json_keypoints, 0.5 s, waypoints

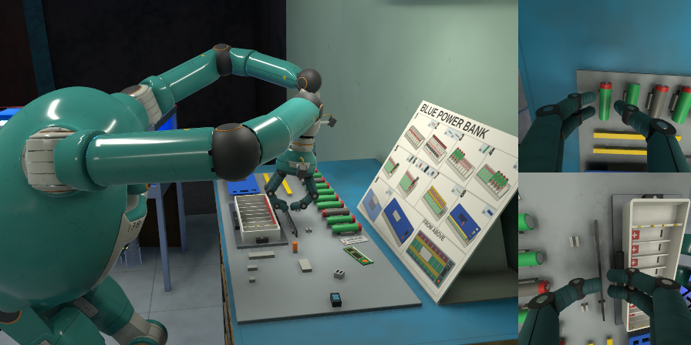R 496 -16 42, -17 -3 -99, -97 -19 17, 5, tips 0 -12 129, 12 11 131, -12 11 131. L 547 319 48, -1 -1 -100, 20 -98 1, 25, tips 0 22 145, 12 -21 146, -12 -21 146. Base. Camera 512 -1047 481, -7 94 -32, 100 7 -2
{"right": {"points": [515.9, -12.5, 159.8, 508.3, -14.0, 39.4, 484.0, -18.9, 43.7], "thumb": [0.0, -11.6, 129.3], "index": [11.5, 10.6, 130.5], "middle": [-11.5, 10.6, 130.6]}, "left": {"points": [548.2, 320.2, 168.1, 552.0, 297.1, 48.3, 542.8, 341.5, 48.0], "thumb": [0.0, 21.8, 145.4], "index": [11.5, -20.7, 146.5], "middle": [-11.5, -20.7, 146.5]}, "base": [0.0, 0.0, 0.000]}

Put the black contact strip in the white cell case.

{"right": {"points": [523.3, -12.0, 156.2, 513.8, -14.8, 36.0, 488.8, -19.7, 40.8], "thumb": [0.0, -12.2, 129.4], "index": [11.5, 10.7, 130.5], "middle": [-11.5, 10.7, 130.5]}, "left": {"points": [548.0, 320.1, 168.4, 551.9, 296.7, 48.6, 542.5, 341.7, 48.3], "thumb": [0.0, 21.7, 145.2], "index": [11.5, -21.1, 146.6], "middle": [-11.5, -21.1, 146.6]}, "base": [-0.1, 0.2, 0.000]}
